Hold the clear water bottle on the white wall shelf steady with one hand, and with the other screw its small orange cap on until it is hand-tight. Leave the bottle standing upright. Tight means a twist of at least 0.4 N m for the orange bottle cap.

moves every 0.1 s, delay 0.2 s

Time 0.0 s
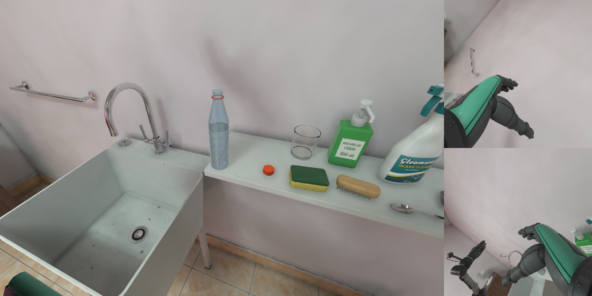C535 R570488295403499523523487597096t515488623i521606624m504606625r487607622l472604602e613572229 L459464359550502586586504450096t515512623i521394624m504394625r487393622l472396602e402529304

hold
L500500500
Ri501500500r500489501l500498501
Ri502500500m501500500r500458494l502476507
Ri502500500m502500500r502437467l506446496
Rm502500500r503451448l507440468
Rl505463455
Rl501490466
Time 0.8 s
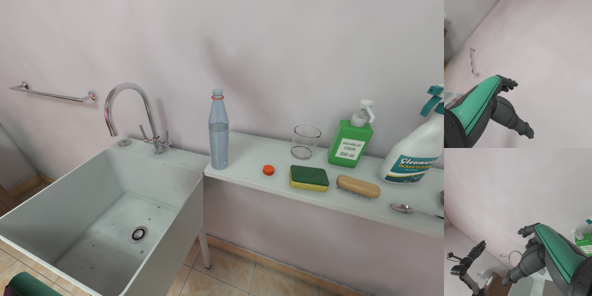C535 R570489295403499523523487597096t515488623i523605624m505606625r488561612l474575609e613572229 L459464359550502586586504450096t515512623i521394624m504394625r487393622l472396602e402529304

Rl500500486
Rr500500498l500502495
Rr500500496l500501496
Li501500500r500511501l500502501
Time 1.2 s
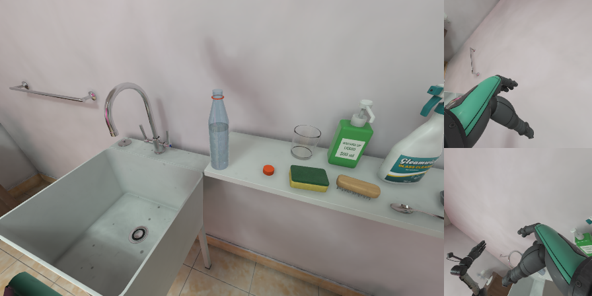C535 R570489295403499523523488597096t515488623i523606624m506606625r490540571l478538563e613572229 L459464359550502586586504450096t515512623i521394624m504394625r487393622l472396602e402529304

Li502500500m501500500r500542494l502524507
Li502500500m502500500r502563467l506554496
Lm502500500r503549448l507560468
Ll505537455
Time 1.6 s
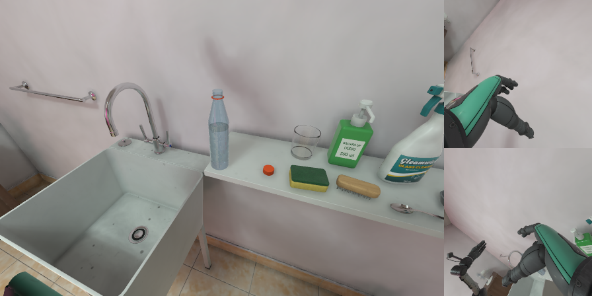C535 R570489295403499523522487597096t515488623i523606624m506606625r490540567l478539559e613572229 L459464359550502586586504450096t515512623i522395624m504394625r487411622l472403606e402529304

Ll501510466
Ll500500486
Ri500498501 Li500502501r500500495l500499494
R498503503500500498500t500506501i500491501m500494500 L500504500500501500500t500495501i500505501m500505500
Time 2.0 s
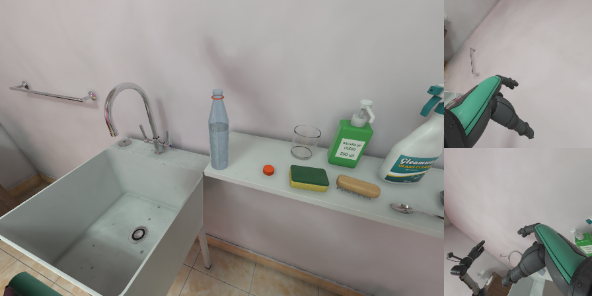C535 R570489295403499523522487597096t515488623i523606624m506606625r490540567l478539559e613572229 L459464359550502586586504450096t515512623i523394624m506394625r490460571l479462566e402529304

R495508508500499494500t500511501i500486501m500488500 L500511500500503500500
R490515515500498489500t500512501i501488500m500488500 L499521500499506500500t500496501m500505500
R486521521500497485500t500513500i501490500m500488500 L498529501499508501500t500494501i500502500m500501500r500500499l500500499
R484524525499496482500t500512500i500490500m500488500 L497534501499510501500t500499500i501500500m500501500
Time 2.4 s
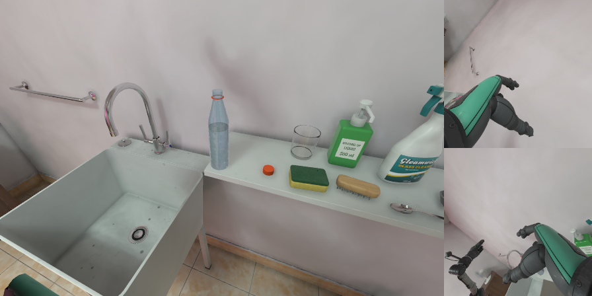C535 R569490297402503522521487597089t515494624i523596626m506600625r490540567l478539559e612572230 L459466359552503585585504448095t515508624i523399625m506398625r490460566l479461560e400530302

R483526526499496482500t500506500i500496500m500489500 L498534500499510501500
R483526525500496482500t500506500i500496500m500495500 L499534499499510501500
R484526525500497482500t500505500r500501499 L500535500499510501500r500500501l500500501
R484526525500497481500t501517499i499492500m500494499r500500498l501500499 L500535500498511501500e478483443
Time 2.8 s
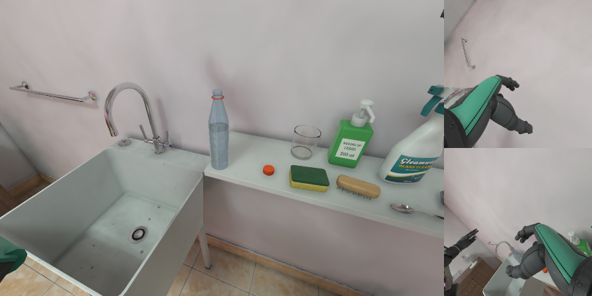C535 R563501306405526516512483598061t515508624i524584626m506584625r490540567l478539559e613569234 L459479359562504578578504438091t515505624i524400625m506399625r490460566l478461559e387534288

R484526525500497481500t500501500i500500499m500499500r500500499l501500500 L499535500498511501500e486487451
R483526526500496482500i500501500 L498535500498510500500
R483526526499497482500m500502500r500500501 L498536501498510500500
R482526526499497482500 L499535502499510501500
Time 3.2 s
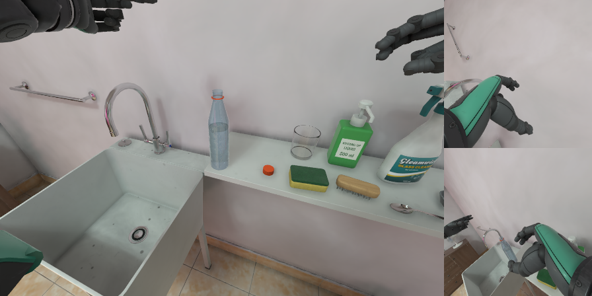C535 R556513317414550511502481598045t516519624i523579625m506580625r490540565l479539559e612564241 L459494359573506568568504427092t515506624i524400625m506400625r490460566l478461560e378528265

R482527525500497481500 L499535501499510501500
R482527525500496481500 L499535500499510501500
R483528524500497482500e487492520 L499534500499510501500
R484529523500497482500 L500535501499510501500e498508493
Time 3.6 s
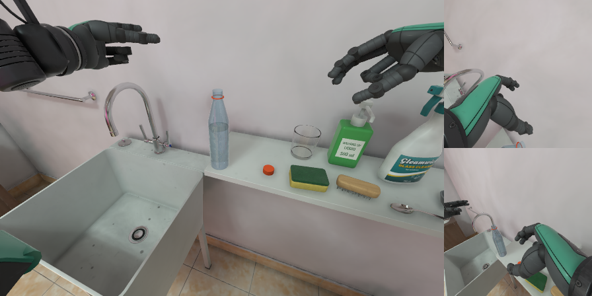C535 R550525327430571507492483598055t515512624i524582626m506581625r490540566l479539559e609559249 L459509359582508557557503418092t515506624i524400625m506400625r490460566l478461560e376526253

R484530522500497482500 L500535502499510501500e499513499
R484531521500496482500 L501535502499510501500e498515500
R484532520500496482500 L503534501498510501500e500512504
R485533519500496482500 L504534502498510501500
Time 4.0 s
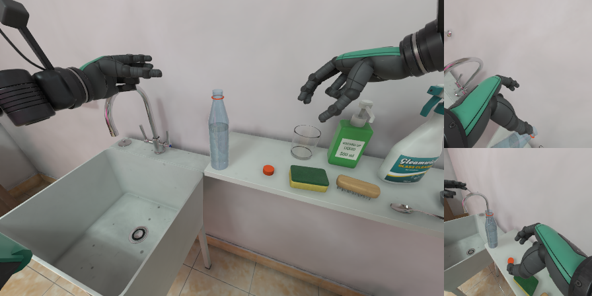C535 R544538337450587503482487597055t515512624i524582626m506582625r490540566l479539559e603556257 L459524359589509544544502410092t515506624i524400625m506400625r490460566l478461560e376529250

R487534518500497482500 L506534502499510501500
R487535517500497481500 L509534503499510501500
R487536516501496481500 L513532503499509501500
R488537514501497484500 L516531504499508501500
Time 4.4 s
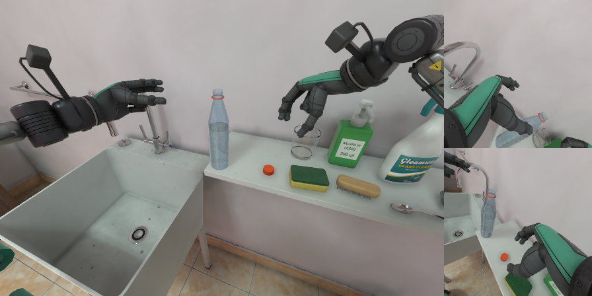C535 R539553345474597500474493596055t515512624i524582626m506582625r490540566l479539559e598554263 L461538359595511530530501405092t515506624i524400625m506400625r490460566l478461560e376534252

R490538513500498488500 L519529504499507501500
R492535511500499493500e488510505 L520524503
R494530509e491513502 L519518503
R496523506 L517513502
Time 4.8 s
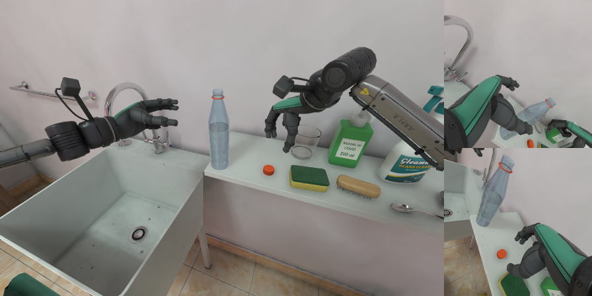C535 R535569351498600500468500595055t515512624i524582626m506582625r490540566l479539559e592553267 L468552360598512518518500402092t515506624i524400625m506400625r490460566l478461560e377540260

R498517504 L513510501
R499510502 L508505501
R499504501
L501500500
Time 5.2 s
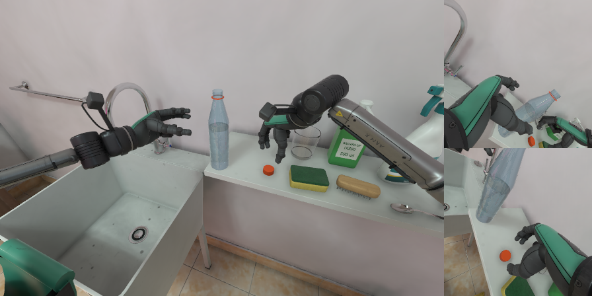C535 R533579354500600500468500595055t515512624i524582626m506582625r490540566l479539559e589558268 L475558361598512517518500402092t515506624i524400625m506400625r490460566l478461560e378548265

hold
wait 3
R501499500
hold
hold
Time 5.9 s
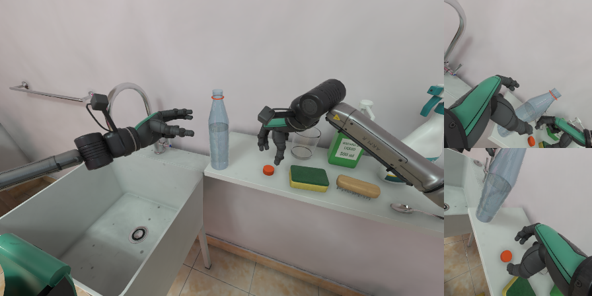C535 R533580355500600500468500595055t515512624i524582626m506582625r490540566l479539559e589558268 L476558362598512518518500402092t515506624i524400625m506400625r490460566l478461560e379549265

R501501500t500502500 Lt500499500i500501500
R502508500 L503500501t500494500i500505500m500505500
R503517501t500509500i500496500m500496500r500500499 L507500502
R504524501500499499500t500502500i500498500m500498500r499500500 L511500503501501500500i500505500m500505500
R504527501t500505500i500497500m500498500 L512500504t500496500i500502500r500500499l501500499
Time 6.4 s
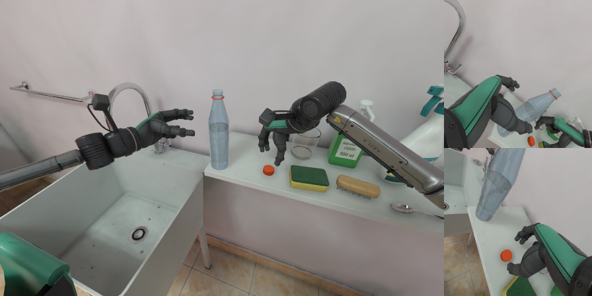C535 R533581355500600500468500595053t515513624i524582626m506582625r490540566l479539559e589558267 L476559362598512518518500402088t515504624i524402625m506401625r490460566l478461560e379549266

R502523500t500498500i500499500 L509500504500500501500t500490501i499505501m500505500r500500498l501500498
R501516500 L506500502t499500500i500501500m500501500r500499500l501500500
R501508500 L504500500500500500500t500503500r500500501l500500501
Rr501500500 Lr500500501l500500501
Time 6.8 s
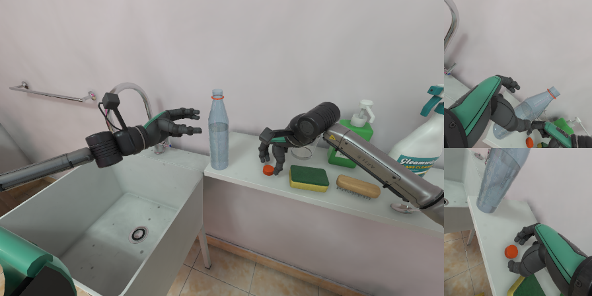C535 R534592355500600500467500594046t515517624i524578626m506579625r490540566l479539559e590562265 L481559363598513517517500401072t515495625i524408626m506408625r490460565l479461559e380551270

L500500500
hold
hold
Rt500503500i500497500m500498500
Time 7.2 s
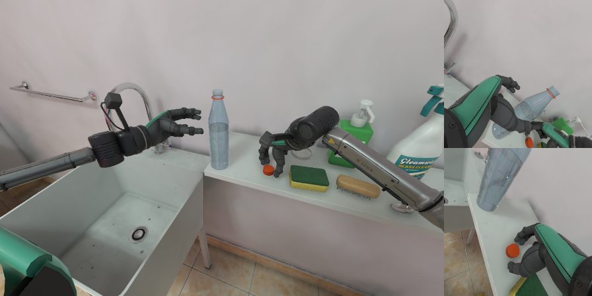C535 R535594355501600500467500594048t515516624i524578626m506579625r490540566l479539559e590563265 L481559363598512517517500401078t515499625i524407625m506407625r490460566l479461560e380550271

R500501499t500504500m500499500
R500502499t501515498i500492499m500494499r499501498l500500499
R500502500t500501500i500498500m500497501r499500500l500500501
R500502500t500508498i500495499m500495499r500500499l500500499
R499503500t499494500i500502500m500500501r500500501l500500501
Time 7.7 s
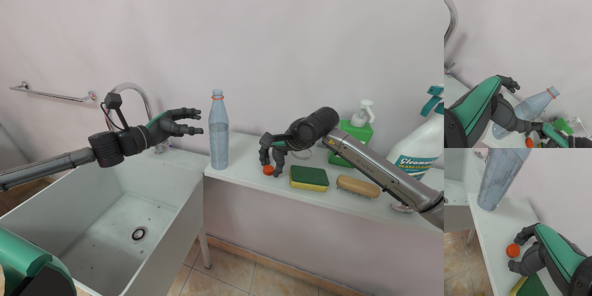C535 R535594355501600500467500594039t515522624i524574625m506576625r490540566l479539559e590563265 L481559363598512517517500401078t515500625i524407625m506407625r490460566l479461560e380550271

R500503500t500495501
R500502500t500494501
R500502500
R500502500
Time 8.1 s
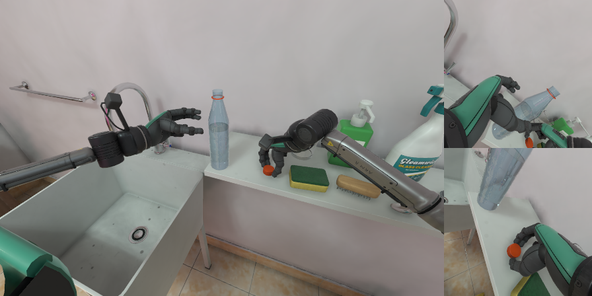C535 R534595355501600500467500594037t515521624i524573625m506574625r490540566l479539559e590564265 L481559363598512517517500401078t515500625i524407625m506407625r490460566l479461560e380550271

R500500500
Rm501501500
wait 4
R500499499t500502500i500498500m500498500
R500498499t501509499i500496500m499496499r500500499l500500499
Rt502523495i499489498m499489497r500500497l500500497
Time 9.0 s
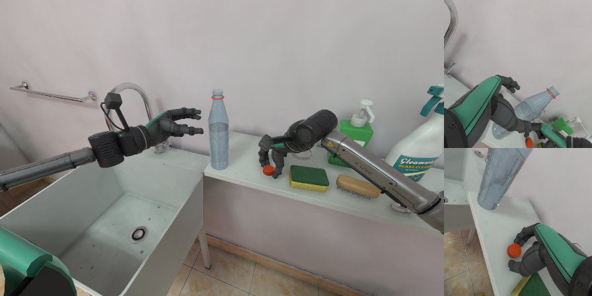C535 R535596355501600500467500594040t515519624i524574625m507574625r490540566l479539560e590564265 L481559363598512517517500401078t515500625i524407625m506407625r490460566l479461560e380550271

Rt503536487i498482495m499482493l501500497
Rt499494501i500501500m500498501r500500501l501500501
Rt501506499i499494499m500499500r500500501l500500501
Rt502522493i499487497m500492498r500501499l500500499
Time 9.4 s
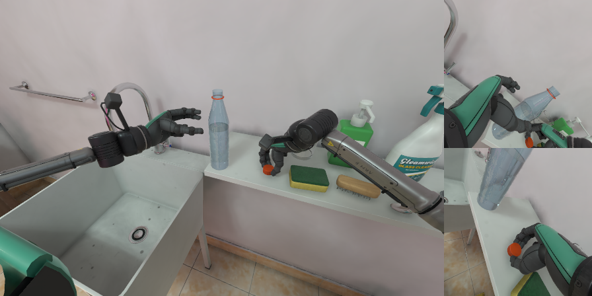C535 R535595355501600500467500594024t516530623i524570625m506567623r490540564l479539557e590564265 L481559363598512517517500401078t515500625i524407625m506407625r490460566l479461560e380550271

Rt505538483i498480494m500485493r500500497
Rr500500497l501501497
Rt505534485i497478494m499484494r500500497
Rt504532486i497479494m499485494r500500497l501501498
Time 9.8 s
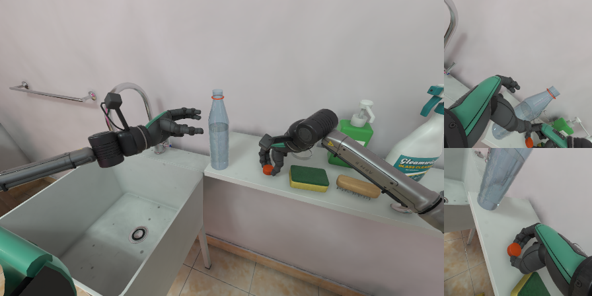C535 R535595355501600500467500594023t515530623i524570625m506566624r490541563l479539557e590564265 L481559363598512517517500401078t515500625i524407625m506407625r490460566l479461560e380550271

Rt504529488i497480494m500486495r500500497l500500498
Rt503525490i498484495m500490496l500500498
Rt503521493i498486496m500492497r500501497l500500498
R500498500t503517495i498488497m500494498l500501498
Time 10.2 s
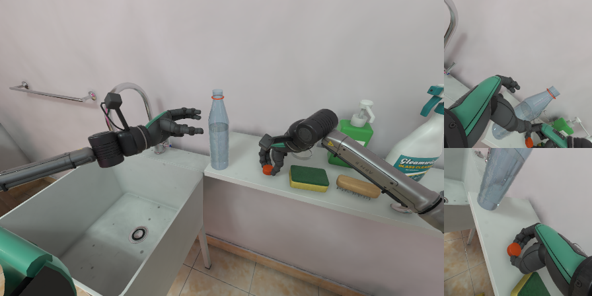C535 R535595355501600500467500594022t515530623i524570626m505565624r490540560l479541554e590564265 L481559363598512517517500401078t515500625i524407625m506407625r490460566l479461560e380550271

R500491500t503515495i498489497 L500500502500503500500
R500482500t502515496m500495499r500501499l500501499 L501500504500507500500
R499471500i498490498 L502501507500512500500
R498462501t502519494i498488497m500494497r499501499 L503500510500515500500
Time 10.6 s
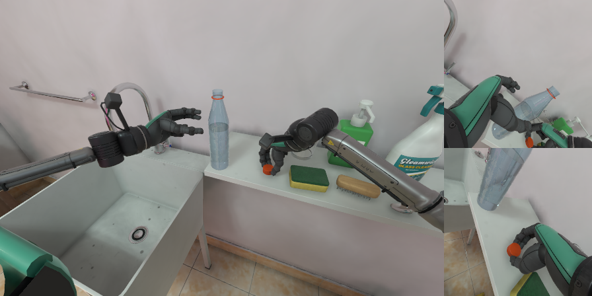C535 R535594355500600500467500594023t516529624i524570625m506566624r490541557l478541552e590563265 L481559364598512515516500401078t515500625i524407625m506407625r490460566l479461560e380549271

R498458500m500493497r499501499 L503499511500516500500
R499459500m500494497 L503499509500516500500
R499467500t502520494m500493498 L502500506500513500500e511482520
R499476500e498493503 L502500504500510500500e508491515
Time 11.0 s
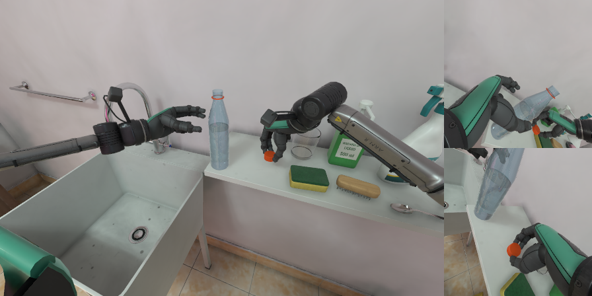C535 R534580355501600500467500594023t516529624i524570625m506566624r490542556l478542551e590556268 L482559367599512496496500400078t515500625i524407625m506406625r490460566l479461560e383540279

R500487500t502521493i499487497e497496502
R500494500t502520493m500493497
Rt502519493 L499499500500500500500
Rt502518494 L499501500
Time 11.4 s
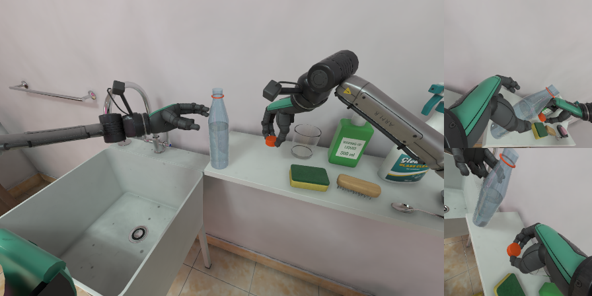C535 R534569355501600500467500594023t516530624i524570625m506566625r490542556l478542551e589551269 L483559368597512481481500402078t515500625i524407625m506406625r490460566l479461560e386534286

Ri498488497
Rm500494498
hold
R500497499 L508501499t500499500m500501500e502502504
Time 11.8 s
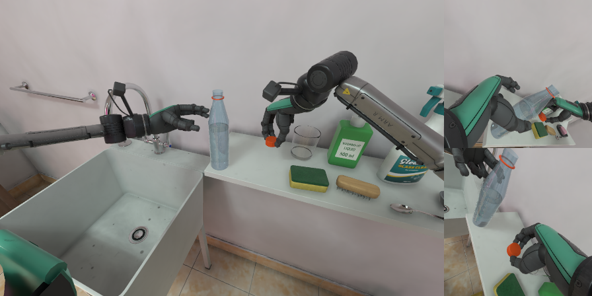C535 R534569356501600500467500594023t516530624i525570626m506566624r490542556l478542551e589552270 L483559368597512481481500402078t515500625i524407625m506406625r490460566l479461560e386534286

R500491499e500501500 L521502497t500491501i500504501m500504500r500500499l500500499e506502509
R500485500e498492502 L529504496t500498500i500502500m500502500l500500499e508502512
R500478501 L527502496t500494500i500503500m500503500
R499476500 L518502496t500487500i499507500m500507500r500500497l500500498
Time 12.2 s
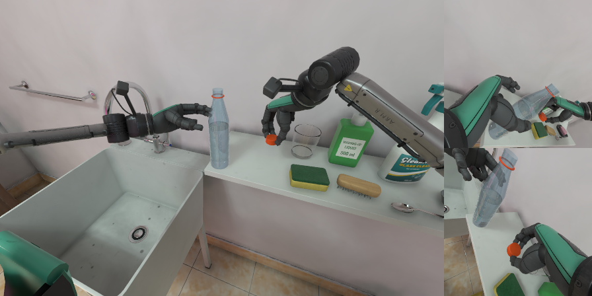C535 R534567355501600500467500594023t516530624i524570626m506566624r490542556l478542551e589551270 L487559368597512481481500402074t515497625i524408626m506408625r490460566l479461560e387534288

R499475499 L508501498t500499500i500502500m500505500r500500501l500500501
R498474499 Lt500504499i500503499m500505500
R498474499e499479503 Li500503499m500505500
R499474500e501474501 Li500504500
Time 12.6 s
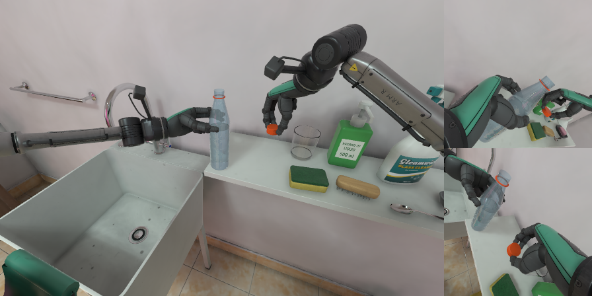C535 R534558356501600500467500594023t516530624i524570626m506566624r490542556l478542551e587546272 L495561367597513481481500402059t515488625i523414626m506414625r490460564l479461558e390535291

R500474500e501472500 Lt500501500i500506500m500505500
R499473500e498476500 Li500505500m500505500
R499474499 Li500505500m500505500
R498474499500499500500t503518494 Li500505500m500505500
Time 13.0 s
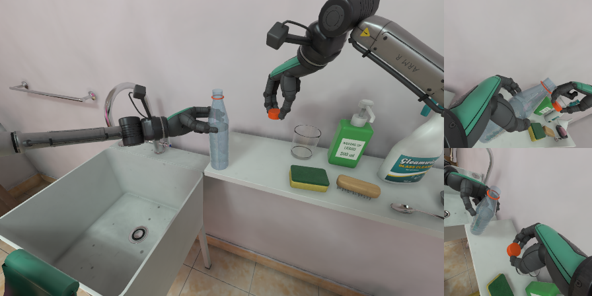C535 R533547355501600500467500594023t516530624i524570626m506566624r490542556l478542551e587535272 L495560367597512481481500402061t515495624i524418625m506419625r490460566l479461560e390535291

R497475500500498500500 Li500505500m500499500
R493476500500497500500 Li500505500
R488478500 Lt500497500i500499500m500501499
R483483501500498500500 Lt501485499i499505499m500508498r500500498l500500498
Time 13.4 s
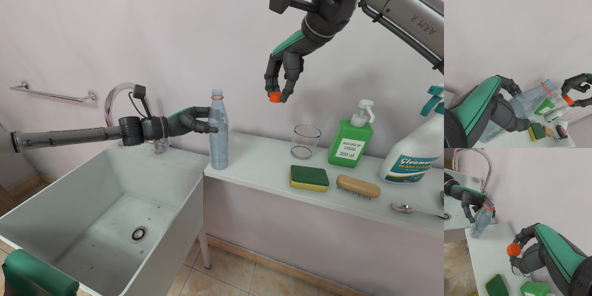C535 R532537356501600500466500594023t516530624i524570626m506566624r490542556l478542551e584528273 L495560367597512481481500402057t515496624i524424625m506423626r490460566l479461560e390535291

R478488501500498500500 Lt501473498i499511498m500513497r500500497l501500497
R477493501501498500500 L503497498t502467496i499516497m500516496
R480498501501498500500 L509494496t502469496r500500497l501499497
R485500501500498501500 L518493492t502468494i498517496m500518495r500500497
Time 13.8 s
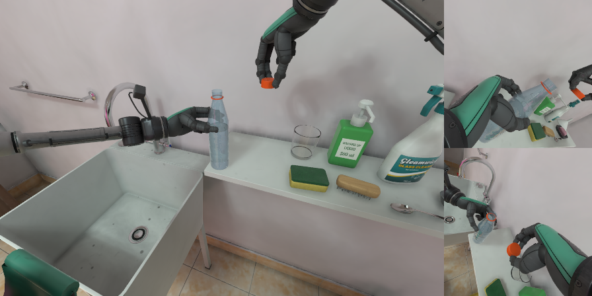C535 R526529356501600500463500593023t516530624i524570626m506566624r490542556l478542551e578523275 L495560367597512481481500402053t515492624i523425625m506424625r490460565l479461558e390535291

R489501500500498501500 L529494487r500500497l500500498
R494501499500498500500 L534497485500500499500t504468494r500500497l500500498
R497500499500498500500 L532498486
R499500500500498500500 L527499488m499515496r500499497l500499498
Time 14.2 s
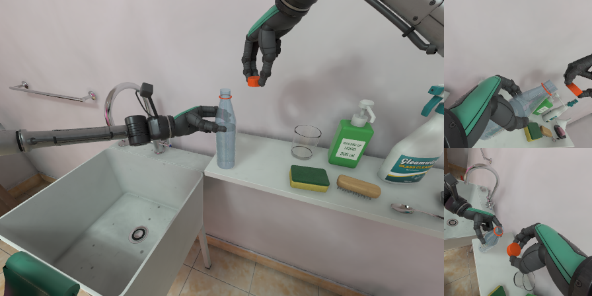C535 R519529356500600500460500592023t516530624i524570626m506566624r490542556l478542551e574522276 L502559364597513481481500402047t514490624i523428625m506427625r491460561l479460555e391535293

R500502500500498500500 L522498490
R500504499500498500500 L516500492
R500503499500498501500 L510503495t504469494m500515495r499499499l500499498
R500503500500498501500 L505504497
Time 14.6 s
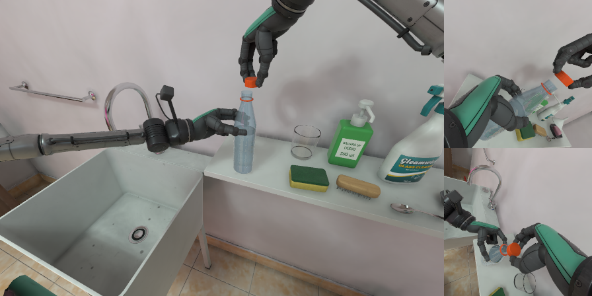C535 R518529357500600500458500591023t516530624i524570626m506566624r490542556l478542551e573522276 L513559359597512481481500402047t514490625i523428625m506427625r491459558l479459553e395539297

R500504500500498500500 L502504499
L500503500t504469494i499514497r500499499
R500501499
hold
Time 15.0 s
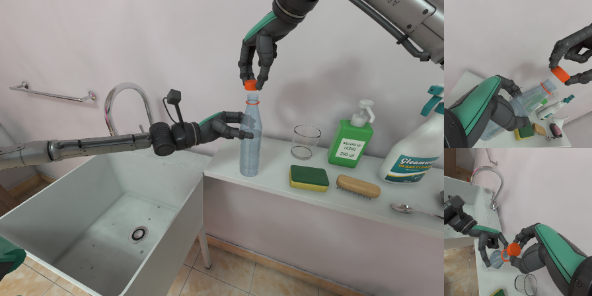C535 R518531357500600500455500589023t516530624i524570626m506566624r490542556l478542551e573523276 L516560358597512481481500402047t515490625i523428625m506427625r490459557l478458551e396543298

hold
hold
hold
hold
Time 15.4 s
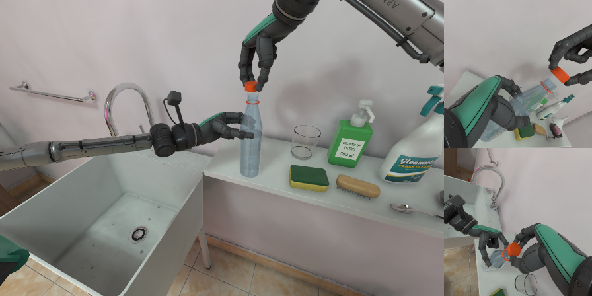C535 R518531357500600500455500589023t516530624i524570626m506566624r490542556l478542551e574524277 L516561358597512481481500402047t517489625i523428625m506427625r490458556l478458551e396544298

hold
R499500500 Lt500469494r500499499
hold
hold
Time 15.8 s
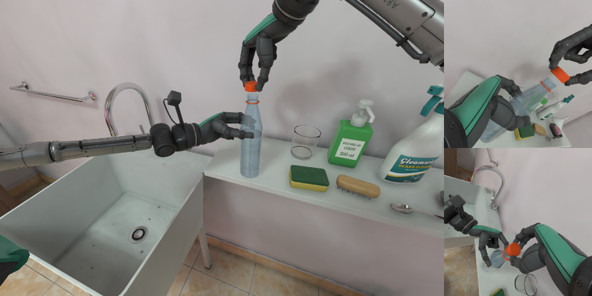C535 R518531357500600500455500589023t516530624i524570626m506566624r490542556l478542551e574524277 L516561358597512481481500402047t517489625i523428625m506427625r490458556l478458551e396544298

hold
R504501499 L501501499500500502500
R508502498 L503501499501500503500t499469494
R509503498 L504501499501500503500
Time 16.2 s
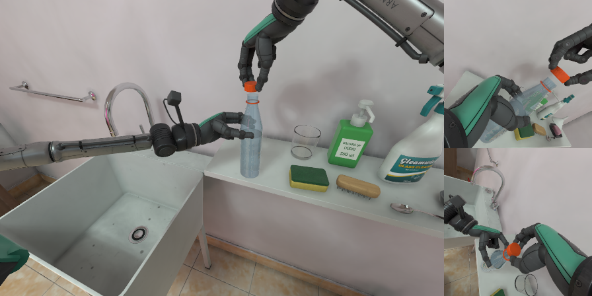C535 R518532357500600500455500589023t516530624i524570626m506566624r490542556l478542551e574524277 L516561358597512481481500402047t517489625i523428625m506427625r490457556l478458551e396543298

R508503499 L504501499501500503500
R505502499 L502501499
R502501500 Lt498469494
hold
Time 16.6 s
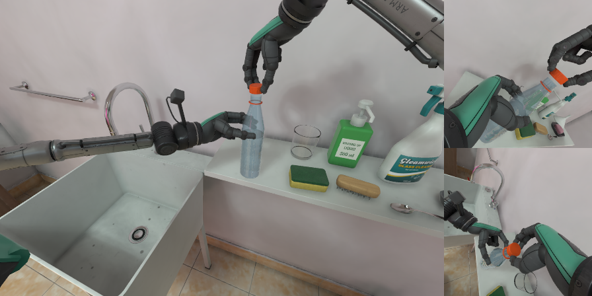C535 R521533356500600500455500589023t516530624i524570626m506566624r490542556l478542551e576525276 L518561357597516481481501402047t517489625i523428625m506427625r490457556l478458551e396544298

hold
R500500500
hold
R500501500
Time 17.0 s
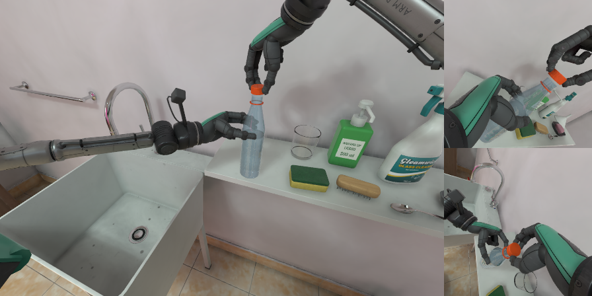C535 R521533356500600500455500589023t516530624i524570626m506566624r490542556l478542551e577525276 L518561357597516481480501402047t517489625i523428625m506427625r490457556l478458551e396544298

R500503500
R500504500
R500504500 Lt497469494i499514497
R501504500501500500500
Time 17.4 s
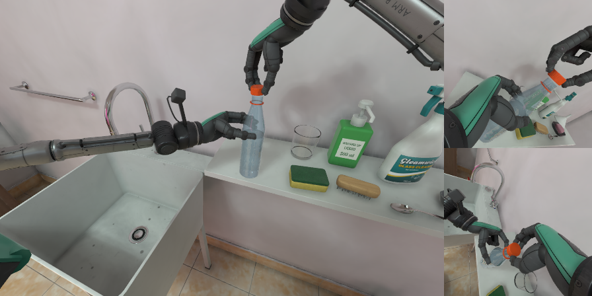C535 R521534356500600500455500589023t516530624i524570626m506566624r490542556l478542551e577525276 L518561357597516481481501402047t516489625i523428625m506427625r490457556l478458551e396544298

R501505500
R501506500t503519494i497487497
R500500501t503520493i497486496m500493497 L500500501
Rm500492497
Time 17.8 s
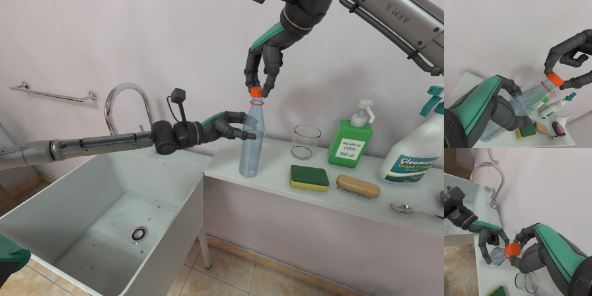C535 R521535356500600501455499589023t516530624i524570626m506566624r490542556l478542551e578527276 L518561357597516481481501402047t516489625i524428625m506427625r490457556l478458551e396544298

L500500501
hold
hold
L501500500
